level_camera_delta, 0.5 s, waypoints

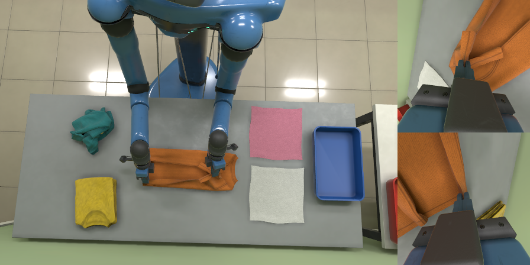R -235 1415 23, -2 85 -53, -4 -53 -85, 4. L 79 1370 53, -2 84 -55, -31 51 80, 4. Base. Camera 1452, 1 99 17, 100 -1 0

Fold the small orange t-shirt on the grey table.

R500509508486500501498 L501528524488489508498 B500500500
